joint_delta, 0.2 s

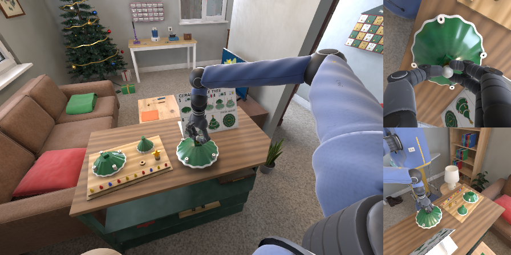R joints 95 50 -104 108 -79 0 127, 714 -315 140, -1 0 -100, 94 35 -1, 10, tips 0 -19 158, 15 13 160, -15 13 159. Torso joints 752. Camera 135 -39 777, 70 -29 -65, -38 -92 0

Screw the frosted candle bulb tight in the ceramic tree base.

R492503516503490494736490t500505497i500494497m500496498 T496
